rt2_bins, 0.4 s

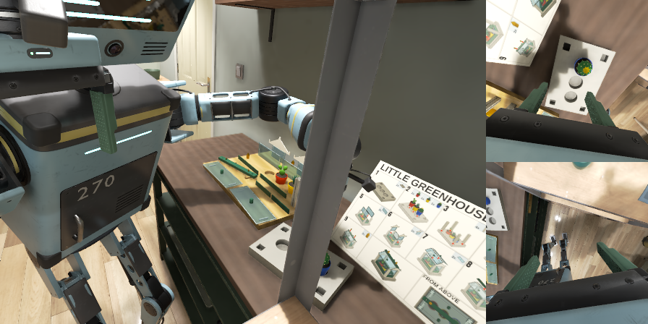R 367 -228 466, 0 0 -100, 0 -100 0, 110. L 581 270 163, 1 0 -100, -21 -98 0, 72. Base. Camera 657 -350 600, -43 79 -44, 86 50 7

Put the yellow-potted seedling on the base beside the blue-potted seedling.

0 128 128 128 128 128 128 0 91 189 143 129 128 140 88 128 128 128
